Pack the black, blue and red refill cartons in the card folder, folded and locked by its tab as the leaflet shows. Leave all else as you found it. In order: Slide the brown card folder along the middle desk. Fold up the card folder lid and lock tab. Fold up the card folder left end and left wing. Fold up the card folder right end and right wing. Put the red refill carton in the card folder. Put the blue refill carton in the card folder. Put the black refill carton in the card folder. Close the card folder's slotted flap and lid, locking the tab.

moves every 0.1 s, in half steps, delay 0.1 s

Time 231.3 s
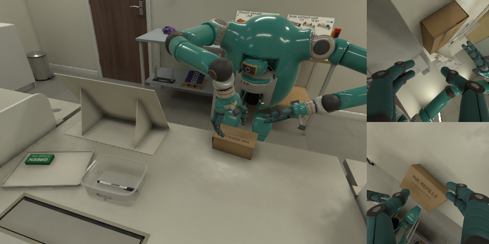C533 R551615418531595509410532472074t500454646i512545647m488545647e497558478 L595622447409539510466438429052t500535645i512466647m488466646e718573448

hold
hold
hold
hold
hold
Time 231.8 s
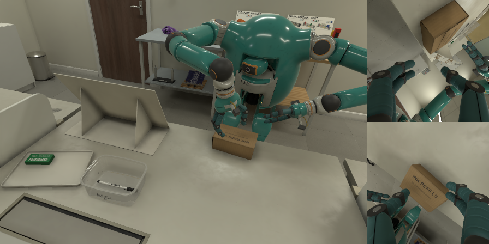C533 R551615418531595509410532472074t500454646i512545647m488545647e497558478 L595623447408539510466438429052t500535645i512466647m488466646e718573448

hold
hold
hold
hold
hold
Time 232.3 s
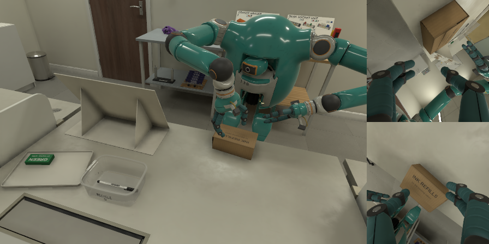C533 R551615418531595509410532472074t500454646i512545647m488545647e497558478 L595623447409539510466438429052t500535645i512466647m488466646e718573448

done
